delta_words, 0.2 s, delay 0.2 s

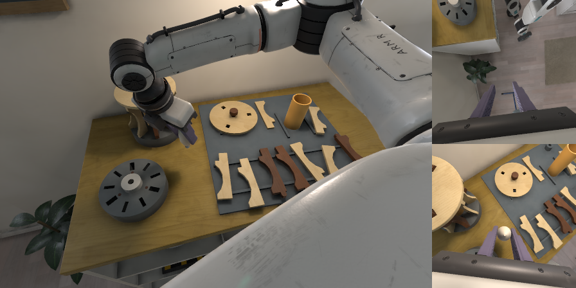R -82 400 364, 19 94 29, 85 0 -53, 35. L -551 273 -10, 0 100 0, 26 0 -96, 49. Base. Head -32 50. Camera 533, 0 77 64, 100 0 0

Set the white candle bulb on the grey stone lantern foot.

R left 82 down 6 near 55 tipaway 0 close 2 L right 0 tipaway 0
